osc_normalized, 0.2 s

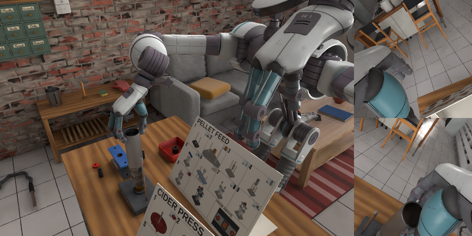R 780 43 303, 0 1 -100, 100 6 1, 49, tips 22 22 153, 34 91 155, 9 91 155. L 679 524 576, 0 0 -100, -98 -19 0, 119, tips 21 14 152, 30 -130 154, 6 -130 154. Base. Camera 989 773 793, -40 -76 -51, -87 48 -3

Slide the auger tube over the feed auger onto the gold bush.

[0.003, 0.001, -0.103, 0.000, 0.000, 0.000, 0.42, 0.000, 0.000, 0.000, 0.000, 0.000, 0.000, 0.000, 0.000, 0.000, 0.000, 0.000, 0.000, 0.000, 0.000, 0.000, -1.00, 0.000, 0.000, 0.000, 0.000, 0.000, 0.000, 0.000, 0.000, 0.000, 0.000, 0.000, 0.000]
